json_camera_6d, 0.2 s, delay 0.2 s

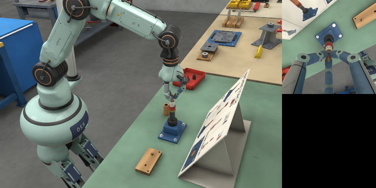R 125 8 1068, 9 83 56, -100 5 7, 8, tips 0 -12 145, 10 5 145, -12 5 145. Base. Camera 803, -9 -83 -55
{"arm": {"position": [0.125, 0.008, 1.068], "rotation": [-0.029, 0.560, -0.828, -0.996, 0.055, 0.071], "gripper": 0.008, "thumb": [0.000, -0.012, 0.145], "index": [0.010, 0.005, 0.145], "middle": [-0.012, 0.005, 0.145]}, "base": [0.000, 0.000, 0.000]}

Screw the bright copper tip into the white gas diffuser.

{"arm": {"position": [0.125, 0.012, 1.071], "rotation": [0.169, 0.538, -0.826, -0.982, 0.163, -0.094], "gripper": 0.016, "thumb": [0.000, -0.017, 0.146], "index": [0.013, 0.008, 0.145], "middle": [-0.016, 0.008, 0.146]}, "base": [0.000, 0.000, 0.000]}
